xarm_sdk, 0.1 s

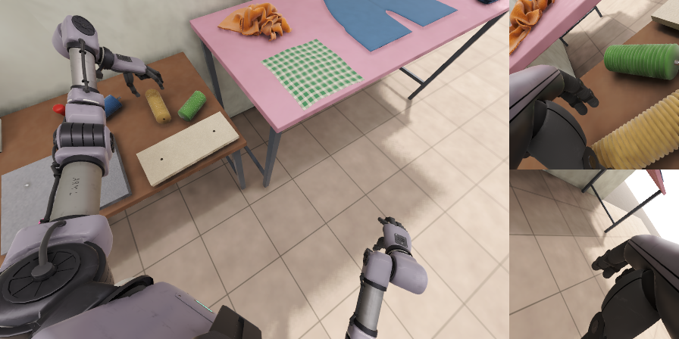R 469 -390 559, 16 -19 -97, 99 4 15, 96, tips 15 -12 123, 26 105 124, 5 106 125, -16 106 122, -40 102 103. L 513 671 772, 1 0 -100, -85 52 0, 80, tips 15 1 124, 25 -94 126, 5 -95 125, -11 -40 66, -27 -38 60. Base. Head 28 67. Camera 211 28 1271, 35 19 -92, 47 -88 0
right.set_servo_cartesian([468.6, -389.5, 559.3, 171.1, 11.3, 90.5])
right.set_gripper_position(850)
right.move_thumb(15.0, -12.1, 123.0)
right.move_index(25.9, 105.5, 124.4)
right.move_middle(5.0, 106.4, 125.3)
right.move_ring(-16.1, 106.2, 121.7)
right.move_little(-39.7, 102.1, 103.2)
left.set_servo_cartesian([513.0, 671.3, 771.5, -179.7, 0.1, -121.4])
left.set_gripper_position(711)
left.move_thumb(15.1, 0.9, 124.2)
left.move_index(24.8, -94.3, 125.5)
left.move_middle(5.0, -94.5, 125.1)
left.move_ring(-11.3, -40.0, 65.7)
left.move_little(-27.1, -37.8, 59.8)
base.move(0.0, 0.0, 0.0)
head.move(28.1, 66.6)

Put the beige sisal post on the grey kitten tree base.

right.set_servo_cartesian([469.3, -389.9, 559.7, 171.1, 11.3, 90.5])
right.move_thumb(15.0, -12.0, 123.1)
right.move_index(25.9, 105.4, 124.4)
right.move_middle(5.0, 106.3, 125.3)
right.move_ring(-16.1, 106.2, 121.8)
right.move_little(-39.7, 102.0, 103.2)
left.set_servo_cartesian([511.7, 670.1, 766.1, -179.7, 0.1, -121.4])
left.set_gripper_position(712)
left.move_thumb(15.3, 0.3, 124.2)
left.move_index(25.0, -94.4, 125.5)
left.move_middle(5.0, -94.7, 125.1)
left.move_ring(-11.3, -39.9, 65.2)
left.move_little(-27.1, -37.7, 59.9)
base.move(-0.1, 0.0, 0.0)
